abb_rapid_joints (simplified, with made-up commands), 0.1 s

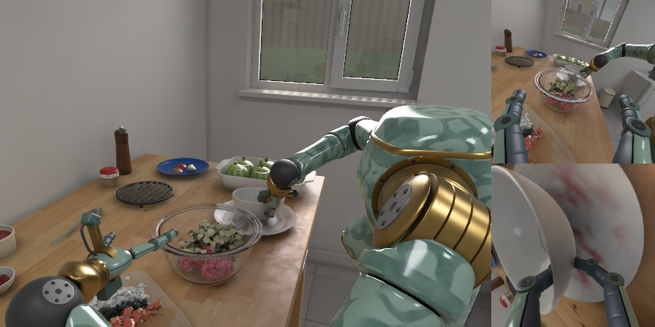R joints 62 80 -84 131 -143 87 111, 319 -348 59, 32 -44 -84, -50 67 -54, 0, tips 0 -6 95, 0 3 94. L joints 30 35 -2 96 -59 85 -137, 394 124 232, 3 -100 -7, -98 -4 21, 83, tips 0 50 96, 0 -49 97. Torso joints 429. Camera 132 518 500, 26 -91 -33, -96 -28 3
T_ROB_R: MoveAbsJ [62.3,80.4,-84.1,131.0,-142.5,87.1,111.3], v10, fine, tool0;
T_ROB_R: g_MoveTo 0.0;
T_ROB_R: Set_thumb [0.0,-5.9,94.7];
T_ROB_R: Set_index [0.0,3.3,94.0];
T_ROB_L: MoveAbsJ [30.4,34.9,-2.3,95.8,-58.7,84.9,-136.9], v10, fine, tool0;
T_ROB_L: g_MoveTo 83.2;
T_ROB_L: Set_thumb [0.0,49.7,96.4];
T_ROB_L: Set_index [0.0,-49.4,96.7];
Set_torso [428.8];

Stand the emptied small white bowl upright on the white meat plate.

T_ROB_R: MoveAbsJ [61.3,79.9,-84.7,130.3,-144.1,86.3,112.0], v60, fine, tool0;
T_ROB_R: Set_thumb [0.0,4.1,88.2];
T_ROB_R: Set_index [0.0,-14.7,80.0];
